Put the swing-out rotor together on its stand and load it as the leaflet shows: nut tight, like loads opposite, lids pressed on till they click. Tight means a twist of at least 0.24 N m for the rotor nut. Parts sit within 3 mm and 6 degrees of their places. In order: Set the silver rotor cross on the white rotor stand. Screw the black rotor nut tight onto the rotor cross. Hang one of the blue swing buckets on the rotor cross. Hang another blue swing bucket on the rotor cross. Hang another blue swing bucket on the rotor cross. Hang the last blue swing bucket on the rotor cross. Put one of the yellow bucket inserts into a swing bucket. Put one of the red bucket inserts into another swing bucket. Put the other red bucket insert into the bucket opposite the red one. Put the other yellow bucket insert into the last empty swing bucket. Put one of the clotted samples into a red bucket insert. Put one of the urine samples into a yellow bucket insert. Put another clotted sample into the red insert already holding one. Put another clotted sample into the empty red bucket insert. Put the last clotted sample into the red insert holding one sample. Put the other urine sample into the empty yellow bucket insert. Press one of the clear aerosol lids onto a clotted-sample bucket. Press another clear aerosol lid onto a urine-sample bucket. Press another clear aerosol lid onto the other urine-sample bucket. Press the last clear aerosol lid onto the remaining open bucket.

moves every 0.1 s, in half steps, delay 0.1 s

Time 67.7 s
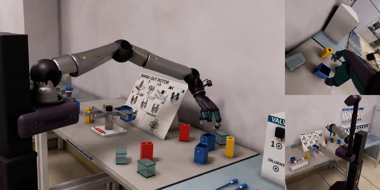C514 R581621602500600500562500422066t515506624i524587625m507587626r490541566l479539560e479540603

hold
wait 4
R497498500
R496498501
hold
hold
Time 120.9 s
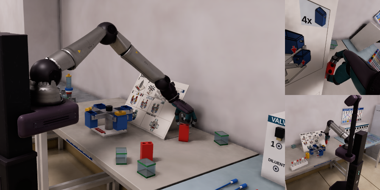C514 R557630629503600510596500472041t515519624i523575625m506575625r490540563l479539557e462523612

R488438491l500500498
R474420483t503534489i498481496m500482495r500500497l500500498
R453414473t503532490i498483496m499483495l500500498
R435412462t503529492i498484497m499485496r500501497l500501498
R423418457t503526493i499486497m499486496l500501498
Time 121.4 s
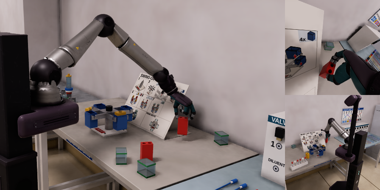C514 R554619627503599510596500472041t515519624i524575625m507575625r491540559l479540553e458513608

R427430459t502524494i499487497m499487496
R437444466t502522495i499488498m499488497r499501499l500501499
R457464475t502521495m500489497r499501499
R475478484i499489498
Rt502523495i499488498m500488497r500501499
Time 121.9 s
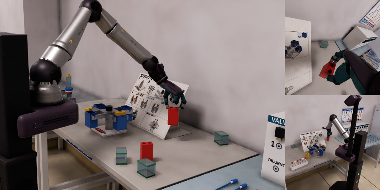C514 R541606620503599510596500472041t515518624i524575625m506575625r490542557l478541551e446499603

Rt502526493i498486497m499487496
Rt502529492i498485497m499485496r500501499
R498498497
Rt502530491i499484496m500485495
hold
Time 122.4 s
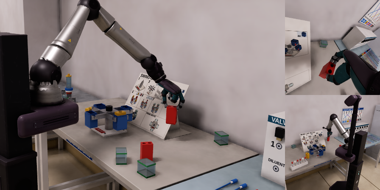C514 R540605620503600510596500472041t515518624i523574625m506574625r490543556l478542551e444497602

Rt502529492i499485497
B496505497
Rt502528493i498487497m499487496 B489513492
Rt502526493 B482523487
Rt502525494i498488497m499488496 B475531482
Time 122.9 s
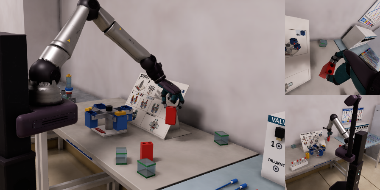C514 R538605618502600510596501471041t515518624i524574625m507574625r490543556l478542551e442497602

Rt502524495i499488498 B469538477
Rm500489497 B464544474
Rt502525494m500488497 B461549471
B459552470
B459552469
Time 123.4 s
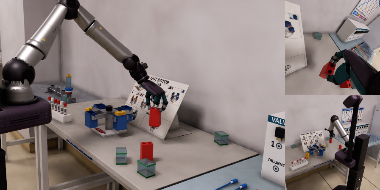C514 R517605607503599509593500463041t515518624i524574625m507574625r490543556l478542551e420497600

B460551470
B462548472
Rt502526493i499487497m499487496 B465543475
B470537478
B476529482
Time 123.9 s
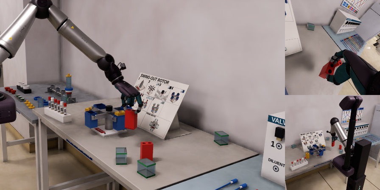C514 R490604597505600509588500453041t515518624i524574625m507574625r490543556l478542551e393497600

B483521487
B491512493
hold
hold
hold
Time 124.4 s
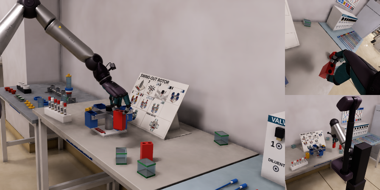C514 R479605594505599509586500450041t515518624i524574625m506574625r490543556l478542551e383497600

hold
hold
R492496507500502500500
R485494516500504500500
R465488541500510500500
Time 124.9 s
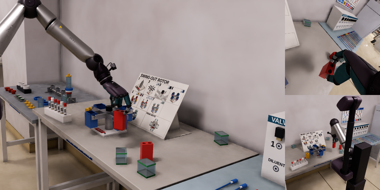C514 R480605594505600509586500449041t515518624i524574625m506574625r490543556l478542551e383497601

R444482566500518500500t503527493i498487497
R426476589500524500500
R415470604500526500500
R410468610500528500500
R407468613500530500500t502528493i499486497m500486496
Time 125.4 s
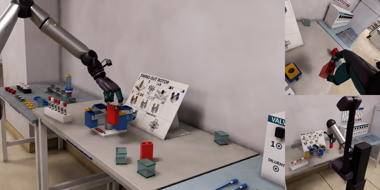C514 R469601607506599508580500440041t515518624i523574625m506574625r490543556l478542551e372497610

R406468615500530500500
R406470615500530500500
R409472611500528500500t502527493
R414480605499528502500
R428496586499522502500
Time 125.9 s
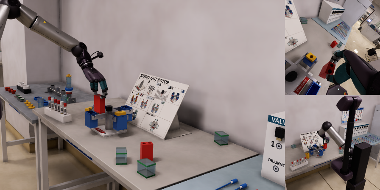C514 R451595630508599507566500425041t515518624i524574625m507574625r490543556l478542551e355499619

R445512564500516503500t502526494i499487498m499487496e482522524
R467522536502510501500e495518516
R484522518
Rt502525494m500488496
R497508500t502524494i498488497
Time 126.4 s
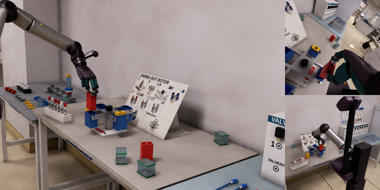C514 R441597642508599506557500418041t515518624i524574626m506574625r490543556l478542551e350503624

Rt502523495m500489497
hold
Rt502525494m499488496
Rt502527493i499487497
hold
Rt502529492i499486497m500486496
Rt502530492
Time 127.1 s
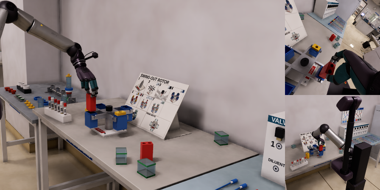C514 R441598643508599506557500418041t515518624i523574625m506574625r490543556l478542551e350504624

hold
Rt502529492
hold
Rt502527493i499487497m499487496
R501498496
hold
Rt502526494
hold
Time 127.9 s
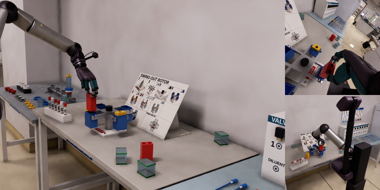C514 R441598643508599506557500418041t515518624i524574625m506574625r490543556l478542551e350504624

hold
R498502496497500500500t502525494i499488498m500488496
R499506494497498500500
R499512494
R501520496t502526494
R500536497
R498552496
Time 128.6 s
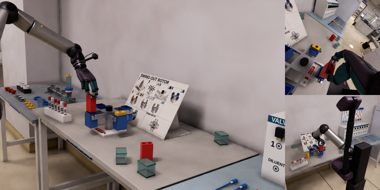C514 R441600642508600505558500418041t515518624i524574625m507574625r490543556l478542551e350505625

R498566496
R498572496
R498570496t503525494
R498560496
R500542497500500500500
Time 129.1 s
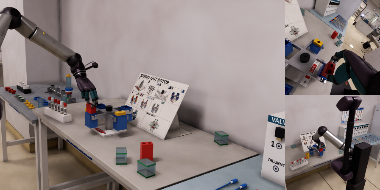C514 R441612642508600505558499418041t515518624i524574625m507574625r490543556l478542551e352511629

hold
R500510497
hold
hold
hold
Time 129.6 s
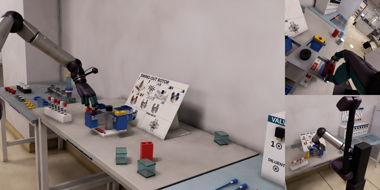C514 R441618642508600505558499418041t516518624i524574625m507574625r490543556l478542551e353514631

R500498497t501520496i499491498m499491497
R500496497t500507499i500497499m500497499
Rt500499500i500501500m500501500
R500494497t500497500i500503500m500503500
R500490497t500495500i500505500m500505500
R501482496t500492500i500509500m500509500r500498504l500499504
R506464489500502500500t500494500i500506500m500506500r500499504l500499503
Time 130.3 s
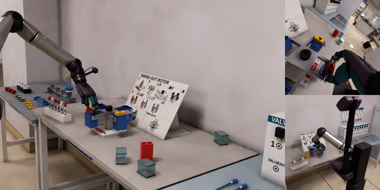C514 R441617642508600505558499418048t515514624i524578625m507578625r490543556l478542551e353514631

R518450476t500498500r500498507l501498506
R540450452499508502500l500499503
R561462428499510502500r500500503l500500503
R579482407498514503500r500500502l500500502
R592494394498516503500r500500502l501499502
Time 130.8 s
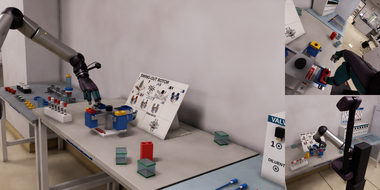C514 R446610637508600504555499417059t515510624i524584625m507584625r490540563l478540557e356510628

R598502386498518503500r500500502l501500501
R601506383500518503500l500500501
R600506380500518503500r500500501l500500501
R600508380500516503500
R602506382498516503500
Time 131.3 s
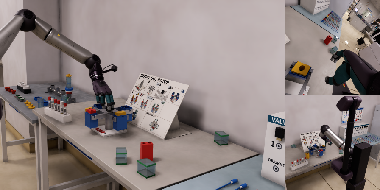C514 R467610613505600502544500410059t515510624i524584625m507584625r490541566l479539559e376513622

R602508382498518503500
R602508382498518503500
R600508380500518503500
R600506380500516503500
R599508382500518503500
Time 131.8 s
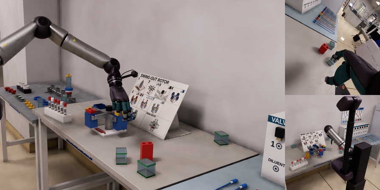C514 R485612593503600500534499406059t515510624i524584625m507584625r490540566l479539560e392520615

R598510383499516502500
R593514390499516502500
R578524406499514502500
R559534427
R535536454500506500500
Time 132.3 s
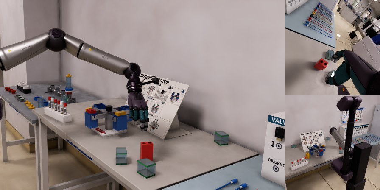C514 R504614571501600500524500403059t515510624i524584625m507584625r490540566l479539560e411532600

R518530476
R505518491500502500500
R501508498
R498504499
hold
